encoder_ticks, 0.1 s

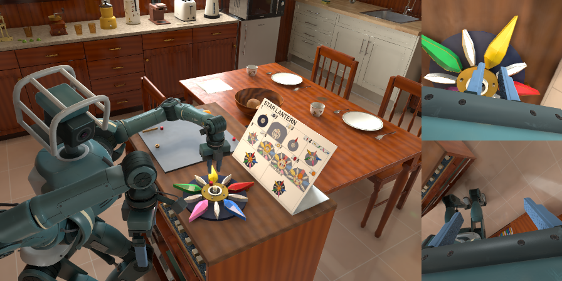R joints 2 134 25 97 -42 105 -157, 330 -349 280, 0 0 -100, 0 -100 0, 110. L joints 100 37 -84 90 -82 103 -16, 490 176 81, -1 3 -100, 94 34 0, 26. Torso joints 252. Base. Camera 470 -877 911, 0 83 -55, 100 1 2
2069,3567,2335,3148,1574,3240,260,110,3184,2466,1094,3074,1110,3225,1871,26,252,0,0,2048

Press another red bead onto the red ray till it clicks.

2068,3567,2335,3148,1574,3240,260,110,3184,2510,1089,3044,1088,3244,1748,26,252,0,0,2048
